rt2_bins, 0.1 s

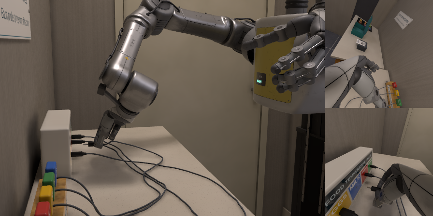R 657 -8 917, 49 -4 -87, -7 -100 1, 0, tips 18 39 121, 20 61 122, 7 49 67, -11 46 60. L 411 453 1185, 91 -19 -36, -4 -93 38, 104, tips 9 10 133, 25 -112 135, 7 -113 135, -11 -113 131. Camera 715 986 1206, -24 -95 -18, -97 24 0

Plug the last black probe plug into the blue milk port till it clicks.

0 132 128 126 128 128 127 255 127 128 129 128 128 128 128 128 128 128 128 128 128 128 128 128 128 128 0 128 128 128 128 128 128 128 128 128 128 128 128
